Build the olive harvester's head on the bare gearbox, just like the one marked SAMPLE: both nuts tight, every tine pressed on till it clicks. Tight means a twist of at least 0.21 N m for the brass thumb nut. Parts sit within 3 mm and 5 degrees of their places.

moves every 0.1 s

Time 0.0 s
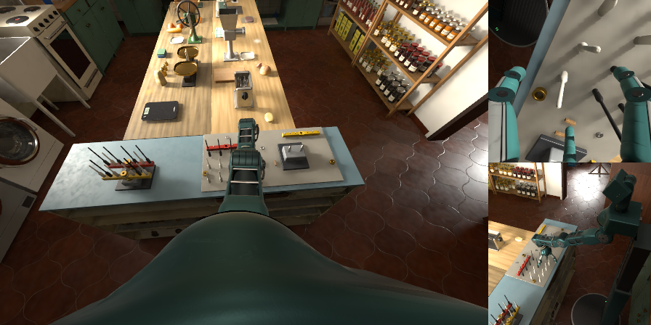C559 R507693359500600500490500600148t500416653i573542653m427542653e503610316

hold
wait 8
R502500500
R510500500500500496500t500506500i495497500m505497500
R520500500501501492500t500512500i490494500m510494500
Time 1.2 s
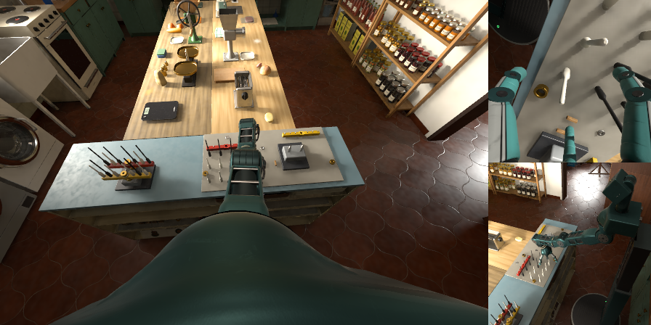C559 R510693360504600500490500600145t500419653i570540653m430540653e504610316

R531500500502501488500i490494500m510494500
R540499500503502484500t500509500i491495500m509495500
R547494502504504480500t500506500i491495500m509495500
R551489504506507477500t500505500i491495500m509495500
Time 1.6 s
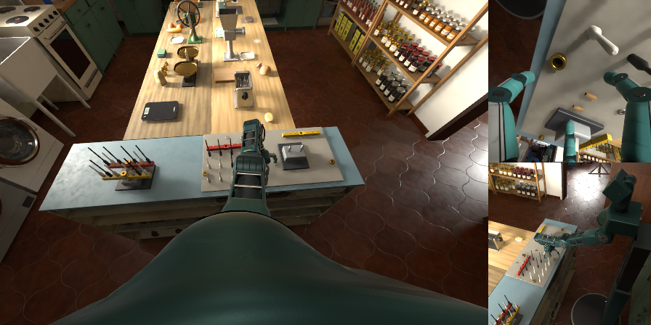C559 R529691360529596504495497600118t500431653i558533653m442533653e506613313

R552484506509510475500t500505500i491495500m509495500
R551479506513514473500t500507500i491495500m509495500
R545473506517518473500t500508500i490494500m510495500
R539469505521522474500t500508500i490494500m510494500
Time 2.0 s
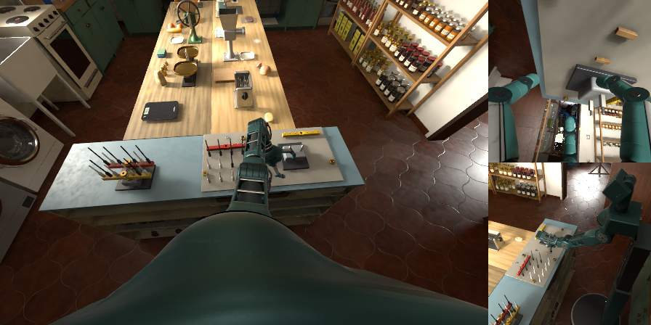C559 R551680363564576511513475596096t500439653i547527653m453527653e508617310

R531466504526525477500t500508500i490494500m510494500
R523467501528528481500t500508500i490494500m510494500
R514471497530530485500t500508500i490494500m510494500
R507476493531531489500t500508500i489494500m511494500
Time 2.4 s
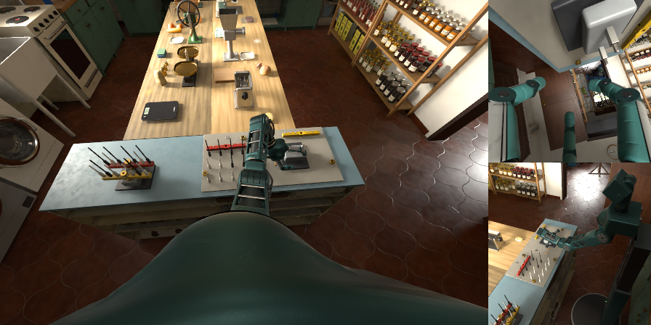C559 R560666363585552505536433565072t500449653i536520653m464521653e509621306

R500481490531531493500t500511500i490494500m510494500
R495486487531532497500t500512500i495497500m505497500
R489492486530533502500t500512500i496498500m504498500
R485497485529534506500t500503499i497498499m503498499
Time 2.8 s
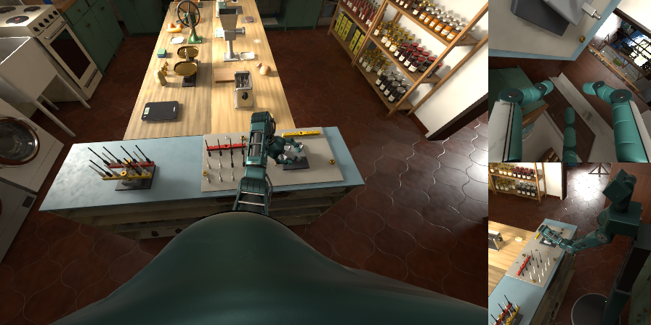C559 R557661357584552486553416506051t500463653i528516653m472516653e509626302

R480501485528534510500t500508497i487493495m513493495
R476505486527533514500t500503500i499500500m501500500
R472506487525532517500t500504501
R470506488523530520500t500502501
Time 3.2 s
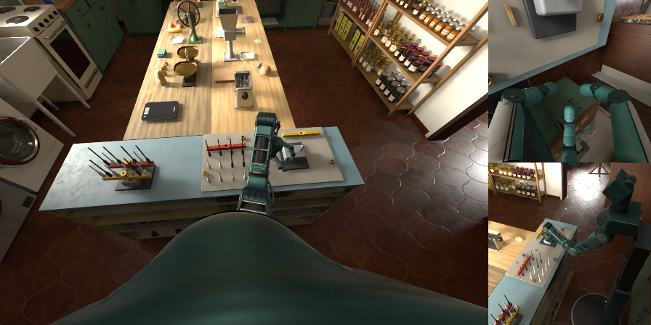C559 R545664351560576475559438448044t500467653i525514652m475515652e510630296

R470505488521528523500
R471503488519526525500
R476499486518522525500t500501500
R481497485517519524500
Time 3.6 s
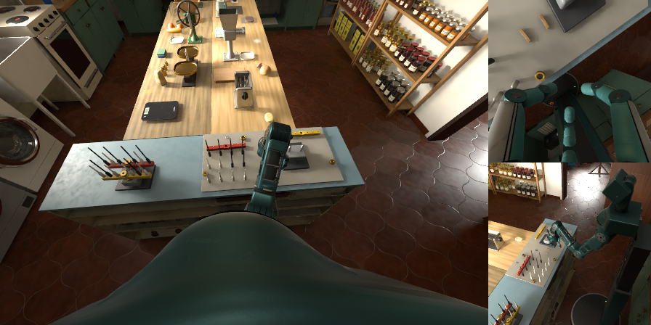C559 R532665346520597486549478416045t500468652i527515653m473515653e512636285

R489496483515515521500
R497496484513511516500
R500497490507506508500
R500499496502502503500
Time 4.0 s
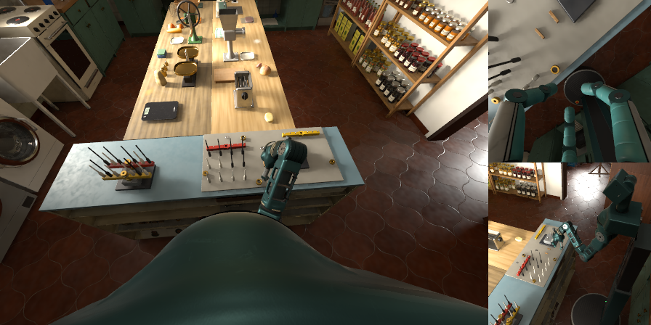C558 R530663341500600500539500408045t500469652i527515653m473515653e514641275

hold
R500501501
hold
hold
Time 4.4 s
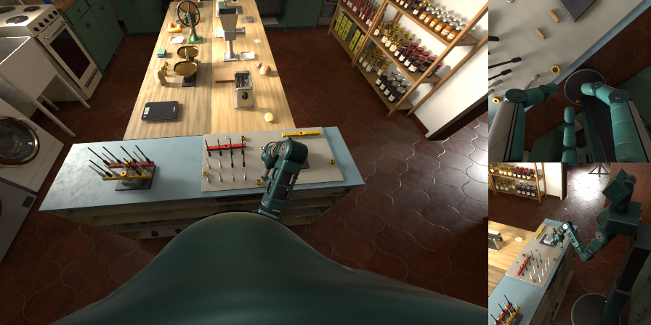C559 R530663341499600500539500408045t500469652i527515653m473515653e514641274

B504500500
B516500500
B532500500
B545500500
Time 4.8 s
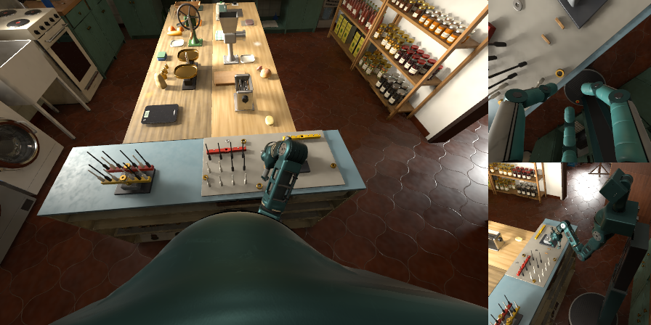C558 R530663342499600501539501408045t500469652i527515653m473515653e514642274

B549500501
B545500501
B534500501
B518500500
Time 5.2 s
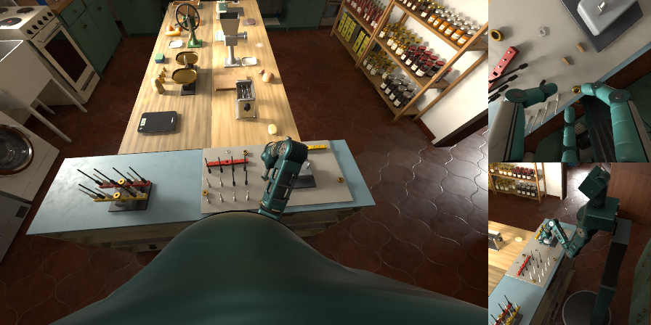C559 R530664340500600499539499408045t500469652i527515653m473515653e514641270

hold
hold
hold
hold
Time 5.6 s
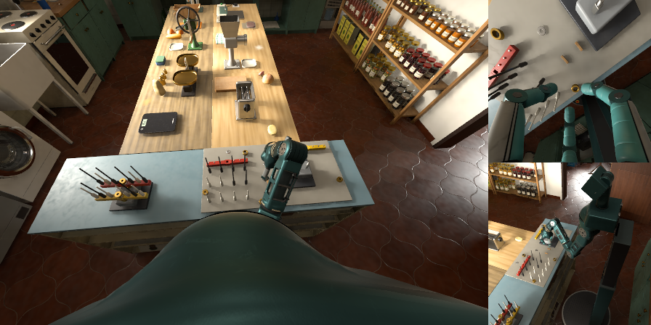C558 R530663341500600500539501408045t500469652i527515653m473515653e514641275

hold
hold
hold
hold
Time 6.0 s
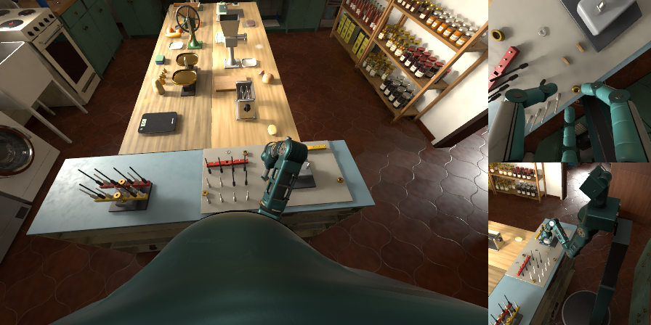C559 R530663341500600500539500408045t500469652i527515653m473515653e514641274

R497505491
R494512484
R491518477
R490522471500499500500
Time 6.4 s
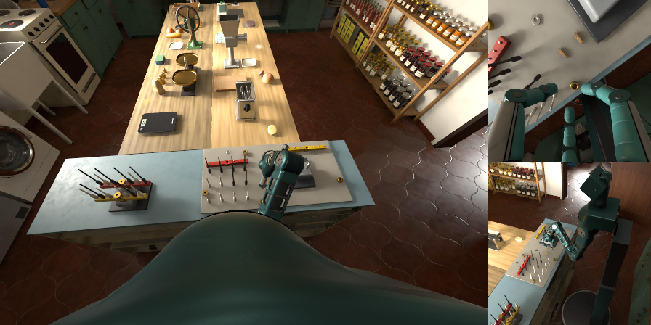C559 R527669333500600500539500408045t500469652i527515653m473515653e511644266

R490524469
R491522472
R493519480
R496516489
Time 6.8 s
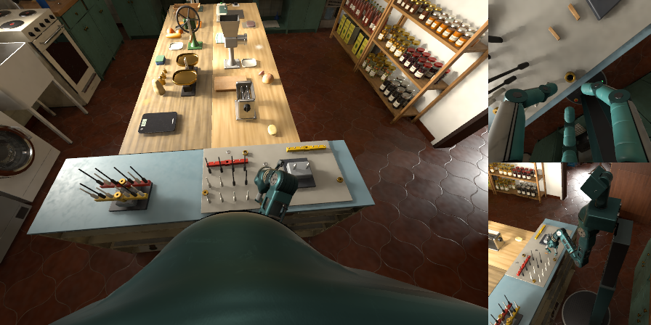C558 R524678323500600500540501408045t500469652i527515653m473515653e505647253

R498510496
hold
hold
hold
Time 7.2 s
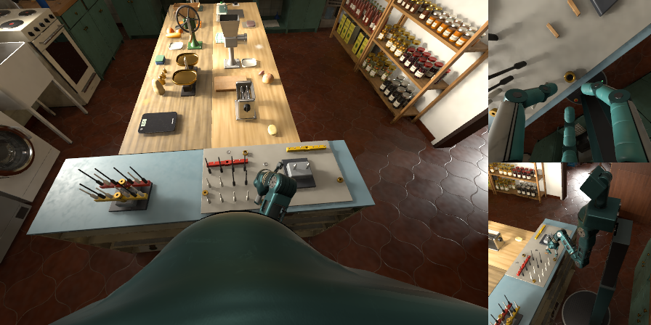C559 R523680322500600500540500408045t500469652i527515653m473515653e504647251

R500502499
R500508499e500509499
R500517500e500518500
R500523500e500522499
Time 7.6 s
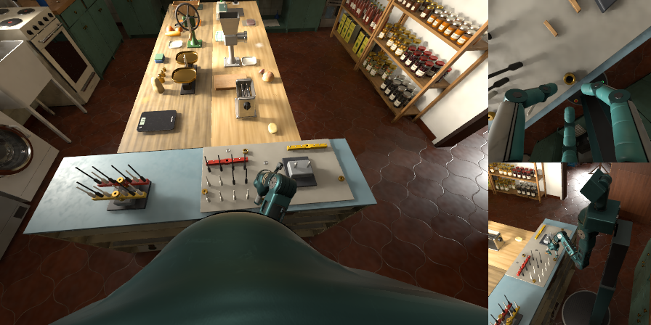C559 R523680322499600500540500408045t500469652i527515653m473515653e504646251

R500524501e499521499
R500523500e499521499
R500518500e500521500
R500509500e501515501
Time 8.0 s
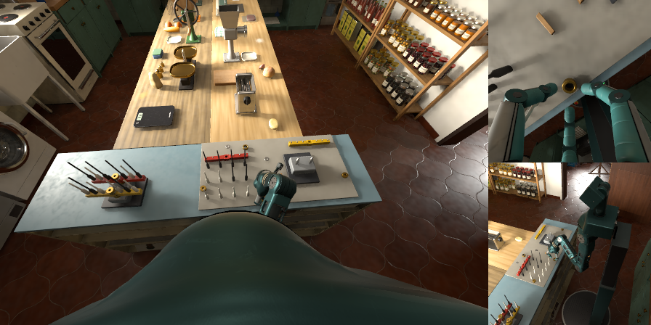C559 R523680322500600500540500408045t500469652i527515653m473515653e504646251

hold
R500500500
hold
hold
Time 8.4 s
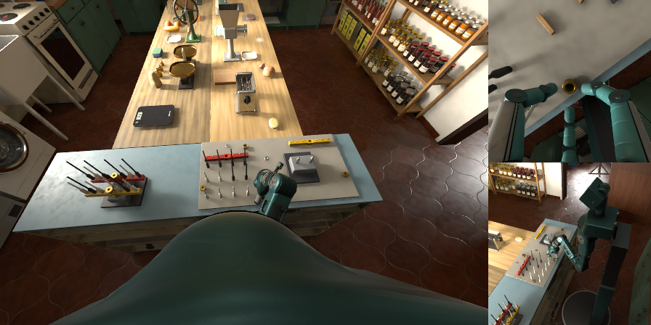C559 R523680322500600500540500408045t500469652i527515653m473515653e504647251

R500504500500500499500
R500509501
R500512501
R500513500500499500500
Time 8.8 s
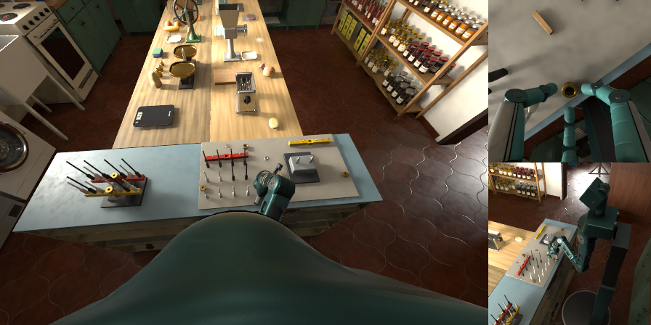C559 R523684322500600500540500408045t500469652i527515653m473515653e503647250

R500513500
R500511500
R500508500
R500505500
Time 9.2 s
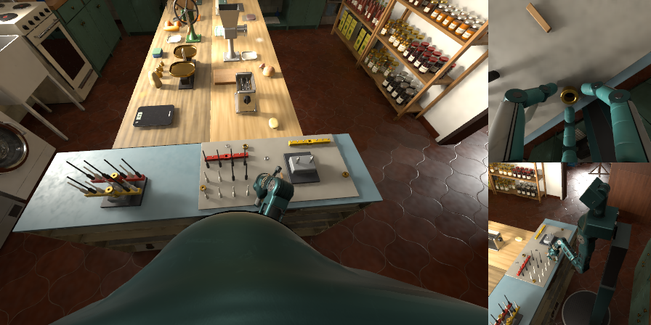C559 R523688322500600500541500409045t500469652i527515653m473515653e503647249

R500503500
hold
hold
Rt500505500i495497500m504497500
hold
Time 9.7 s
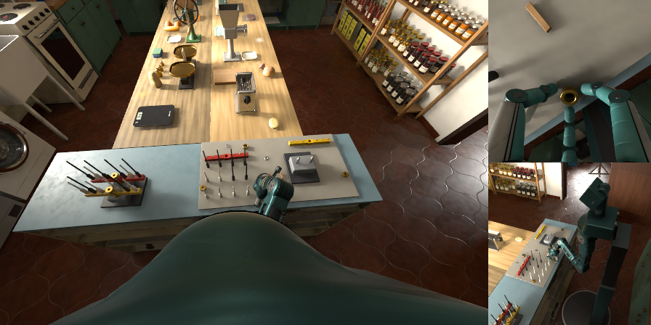C559 R523688322500600500541500409042t500471652i525515653m474515653e503647249

hold
Rt500505500i495497500m505497500
Rt500505500i495497500
Ri495497500m504497500
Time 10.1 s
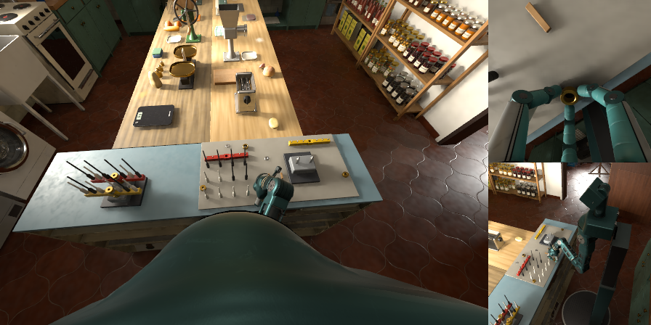C559 R523688322500600500541500409031t500476652i521512653m479512653e503647249

Rt500505500i495497500m505497500
Rt500505500i495497500
Rt500501500i498499499m501499500
Rt500506497i491495495m509495496
R500497500t500512494i483490490m516491491
